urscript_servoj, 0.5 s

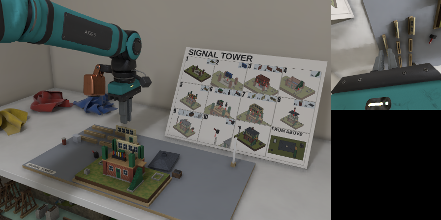R joints 8 12 94 0 73 -89, 767 -103 70, 0 0 -100, -99 16 0, 12. Camera -62 -475 450, 89 27 -36, 29 -96 2
servoj([0.1439, 0.2156, 1.6452, -0.0016, 1.2760, -1.5502])
rq_move(228)

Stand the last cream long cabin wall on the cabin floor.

servoj([0.1444, 0.2258, 1.6836, -0.0020, 1.2282, -1.5507])
